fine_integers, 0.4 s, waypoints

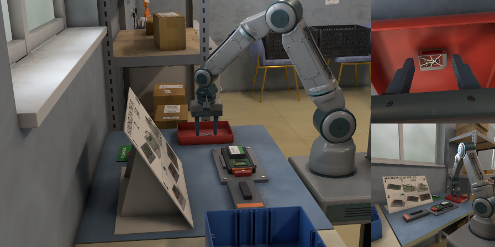R 445 -242 851, 0 -17 -99, 100 -2 0, 54. Base. Camera 646 1450 1432, -7 -95 -31, -100 8 -3
44452,-24174,85053,21573,21116,-1827,5380,0,0,0

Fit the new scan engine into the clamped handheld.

47760,-22470,89397,16614,24871,-1357,5380,-6,0,-3
